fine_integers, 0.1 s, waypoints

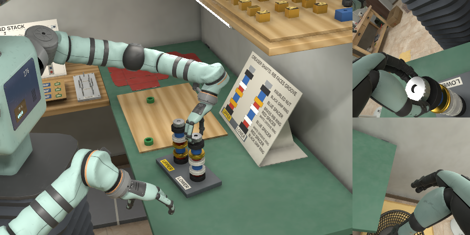R 441 -221 1057, 0 35 -94, 100 0 0, 81, tips 13 -10 103, 18 89 104, 3 90 105. L 512 210 985, 0 1 -100, 52 85 0, 40, tips 12 -11 104, 20 -63 105, 6 -63 106. Base. Camera 642 -1045 1765, -13 86 -49, 99 12 -6
44060,-22129,105664,-20330,-20241,-3617,8060,1264,-1034,10330,1782,8898,10428,341,8962,10528,51175,21032,98471,-8475,-30193,-85,3976,1175,-1076,10431,2017,-6311,10549,576,-6313,10614,0,0,0

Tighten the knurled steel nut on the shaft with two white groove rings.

44053,-22121,105670,-20432,-20351,-3496,8060,1258,-1031,10331,1784,8896,10429,337,8961,10529,51080,21029,98540,-1653,-31299,-60,4752,1183,-831,10428,2012,-6786,10543,575,-6866,10512,-8,-27,-6
